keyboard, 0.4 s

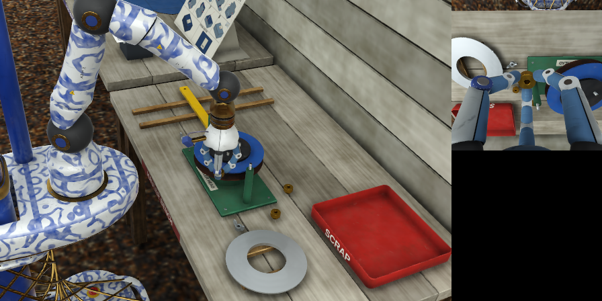R 35 878 1066, 0 100 1, 11 -1 99, 22, tips 0 -19 146, 17 10 147, -16 10 146. Base. Camera 1063, 4 61 79, 100 -6 0

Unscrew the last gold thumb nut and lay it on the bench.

> f70 s34 e35 x15
